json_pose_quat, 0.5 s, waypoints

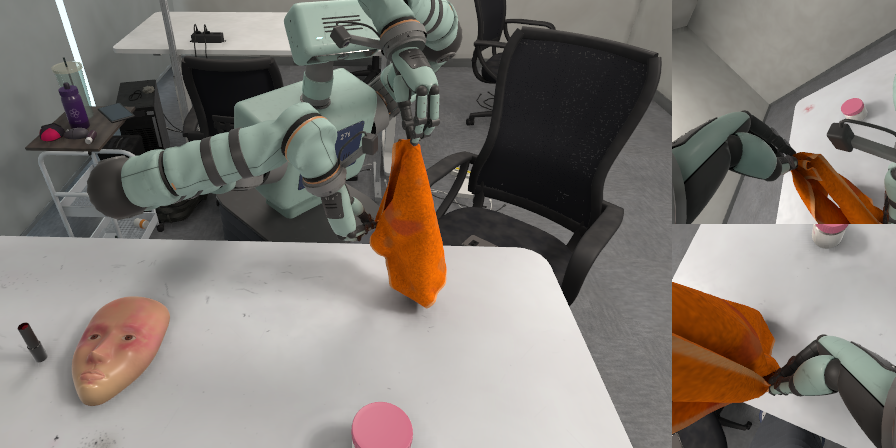R 442 -205 112, -5 79 -61, 43 -53 -73, 0, tips 12 36 106, 18 41 105, 4 41 106. L 494 -180 283, 15 -14 -98, -95 24 -18, 0, tips 13 -37 103, 16 -48 106, 3 -39 102. Camera 881 -682 603, -59 54 -61, 68 73 0
{"right": {"position": [0.442, -0.205, 0.112], "rotation": [0.438, -0.871, -0.209, -0.074], "gripper": 0.000, "thumb": [0.012, 0.036, 0.106], "index": [0.018, 0.041, 0.105], "middle": [0.004, 0.041, 0.106]}, "left": {"position": [0.494, -0.180, 0.283], "rotation": [0.015, -0.608, 0.787, -0.101], "gripper": 0.000, "thumb": [0.013, -0.037, 0.103], "index": [0.016, -0.048, 0.106], "middle": [0.003, -0.039, 0.102]}}

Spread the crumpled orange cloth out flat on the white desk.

{"right": {"position": [0.465, -0.242, 0.117], "rotation": [0.371, -0.862, -0.336, -0.085], "thumb": [0.015, 0.060, 0.096], "index": [0.016, 0.027, 0.099], "middle": [0.004, 0.032, 0.101]}, "left": {"position": [0.488, -0.178, 0.280], "rotation": [0.004, -0.597, 0.797, -0.094], "thumb": [0.015, -0.051, 0.097], "index": [0.016, -0.034, 0.100], "middle": [0.004, -0.040, 0.103]}}
